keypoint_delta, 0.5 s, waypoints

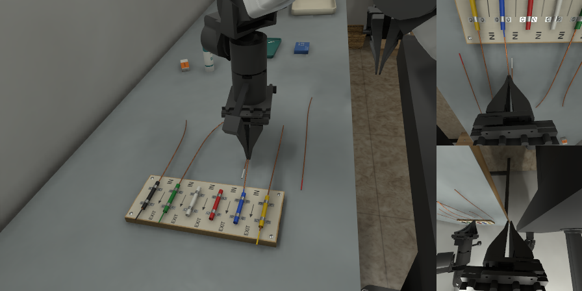R 299 334 642, -29 67 -69, 91 -3 -41, 4. L 17 383 463, -1 100 4, -98 -2 18, 1. Camera 1214, -6 61 79, 100 10 0

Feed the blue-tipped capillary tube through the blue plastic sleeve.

L509502471493500500483501498
